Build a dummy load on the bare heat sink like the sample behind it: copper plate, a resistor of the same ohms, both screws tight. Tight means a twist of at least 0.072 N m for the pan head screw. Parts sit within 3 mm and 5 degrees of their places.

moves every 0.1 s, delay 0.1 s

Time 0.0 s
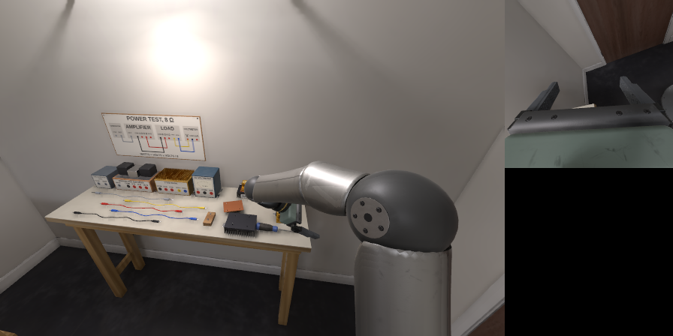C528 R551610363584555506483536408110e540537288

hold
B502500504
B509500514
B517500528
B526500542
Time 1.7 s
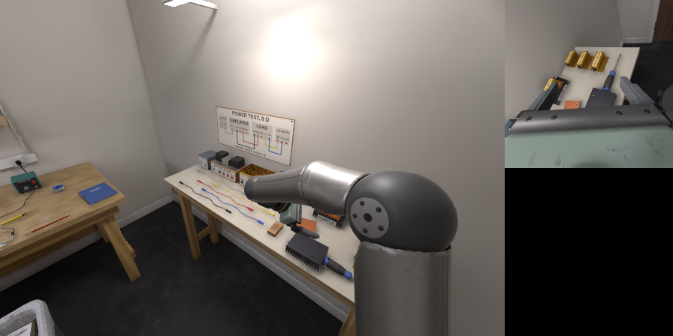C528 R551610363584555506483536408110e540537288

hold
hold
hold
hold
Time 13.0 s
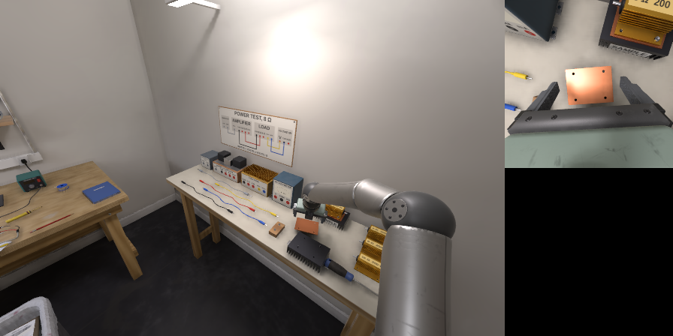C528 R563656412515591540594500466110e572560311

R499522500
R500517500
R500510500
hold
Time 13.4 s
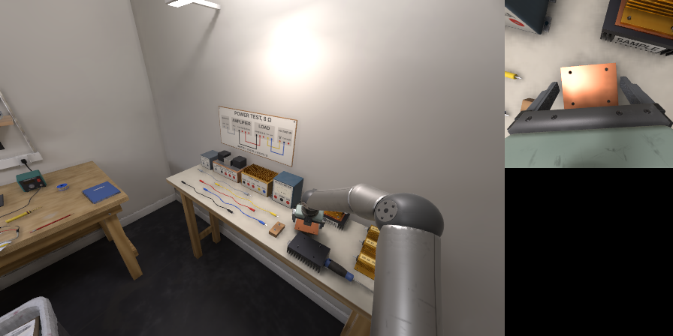C528 R563664412515591540594500466110e571563313

hold
R500500500
hold
R500500500500500500494
hold
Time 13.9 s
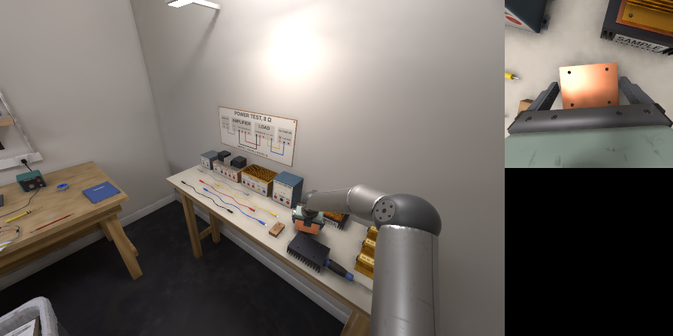C528 R563665412515590540594500466110e571563313

R500500500500500500494
hold
R500500500500500500494
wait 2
R500494500
R500487500
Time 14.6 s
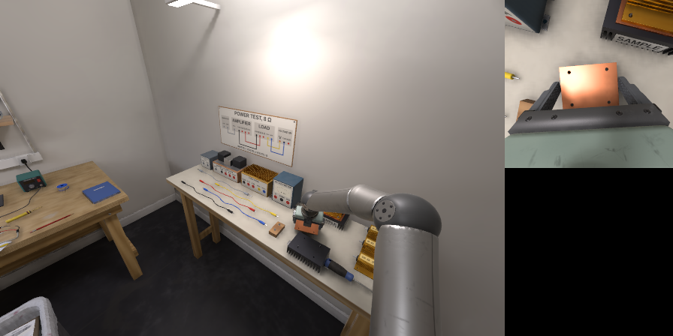C528 R563665412515591540594500466103e571563313

R499479496500501500500
R499474491500503500500
R496476482500505500500
R495483472500508500500
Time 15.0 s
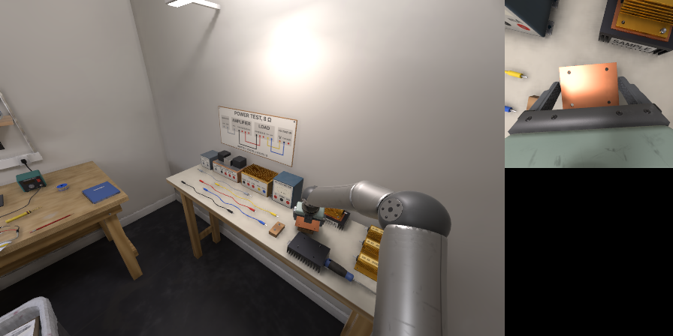C528 R562656409516590540593500463103e570556308

R493490462500511500500
R491495456499512500500
R490498452499513500500
R491500453500513500500
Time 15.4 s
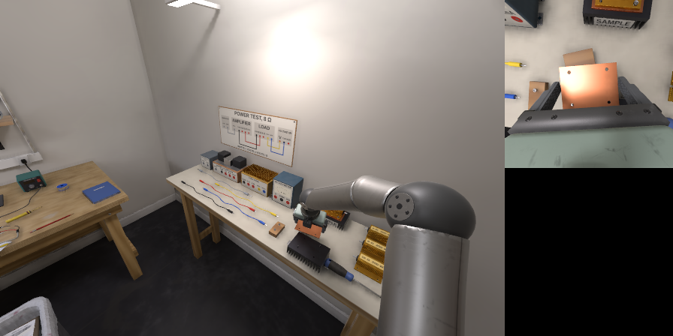C528 R559652392522591536586500448103e561545297

R493504463500511500500
R495509475500507500500
R498510488499504500500
R499507496
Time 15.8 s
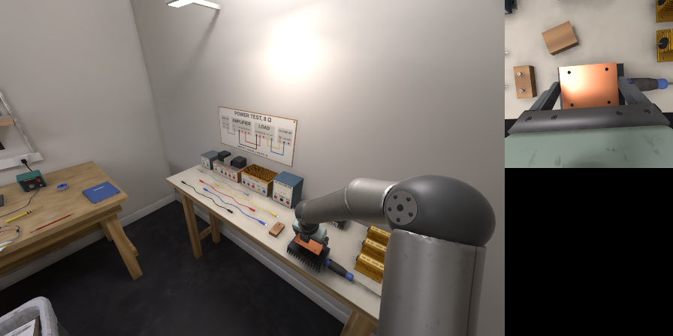C528 R557655377527590533578500437103e556541293

R499504500500500500500
hold
hold
hold
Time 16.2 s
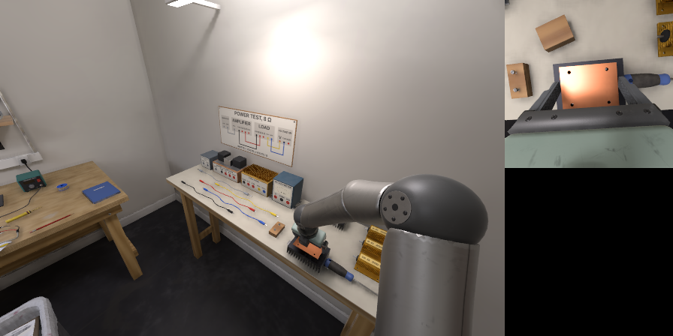C528 R556656377527591533577500436103e556541293

R501502501e504502502
R501505501
R500507500
R499507500
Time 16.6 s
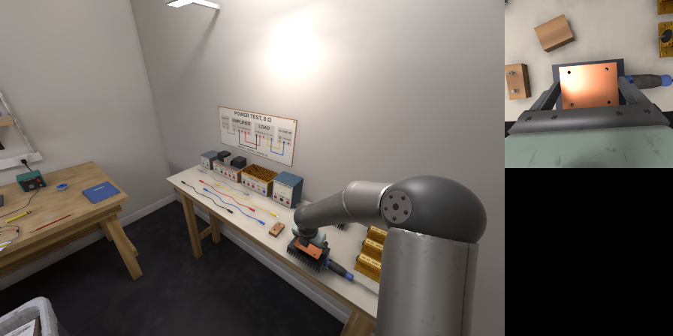C528 R557658377527591533577500436104e557542295

R500505500
R500502500
hold
R500501500500500500510
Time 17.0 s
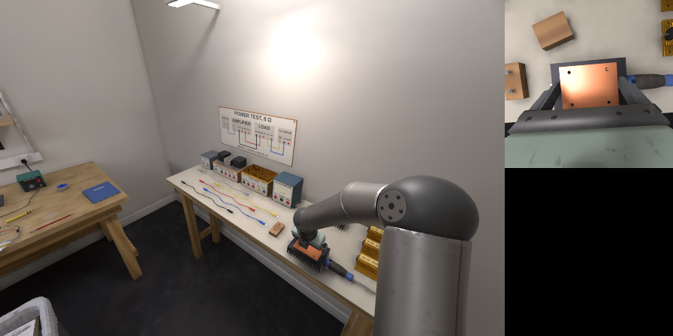C528 R557659377527590533577500436103e557543296

hold
hold
hold
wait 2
R501494500
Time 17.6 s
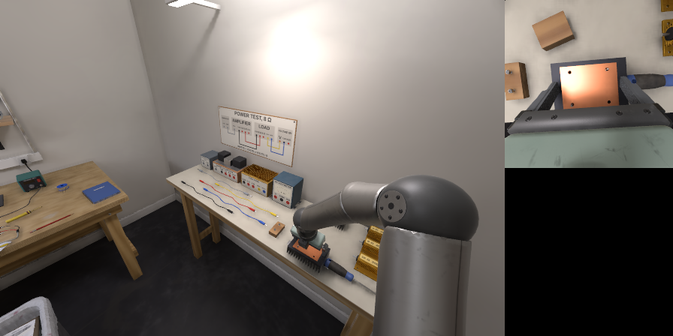C528 R556659377527590533577500437110e557543296

R502486500
R506477500
R512474500
R524478500
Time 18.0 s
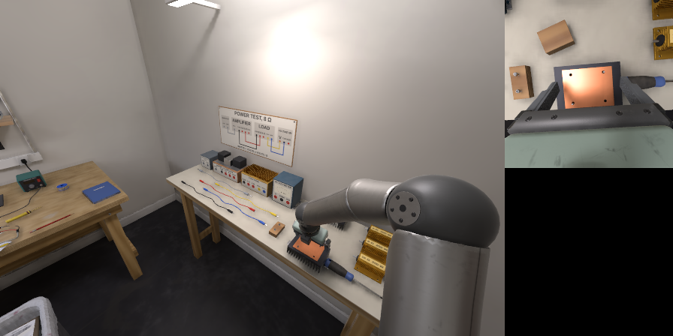C528 R558652377527590533577500436110e557541292

R534486501
R544493502
R549497501
R551499501
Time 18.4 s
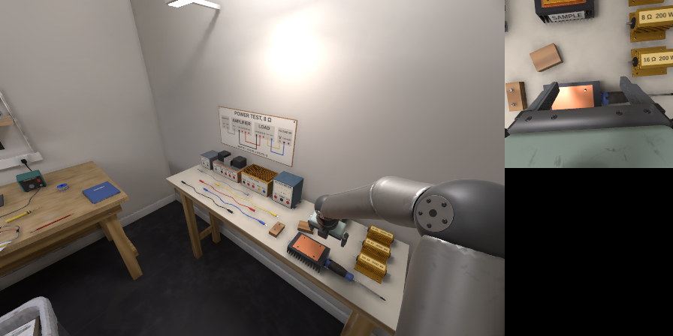C528 R577647378527590533577500437110e565539286

R550499501
R551498501499500500500
R551498501
R551499501
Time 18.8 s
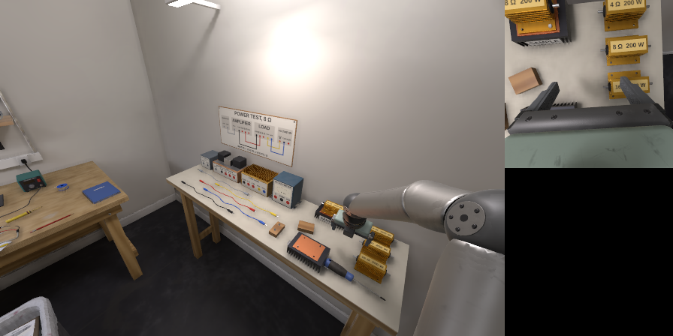C528 R600646379527591532577499437110e575543285

R550499501
R548500501500500501500
R544502501
R533508500
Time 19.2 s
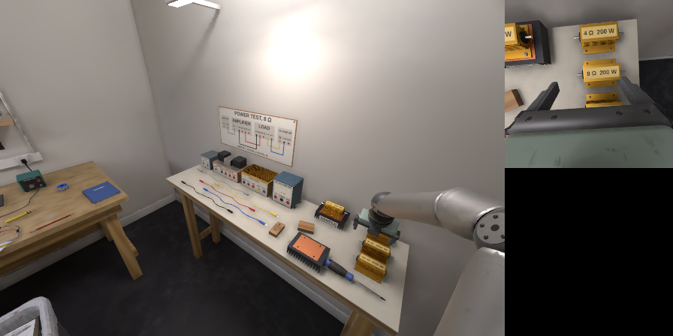C528 R621646379526591532577500437110e587548284

R520513500
R509513501
R503510500
R499505500
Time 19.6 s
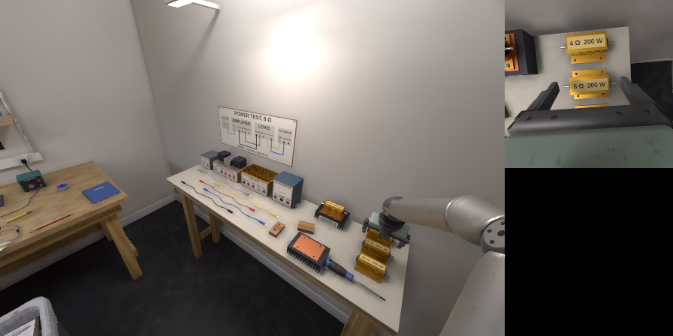C528 R626651379526591532577500437110e590552286

hold
hold
hold
R500505500500500500496
R500510500
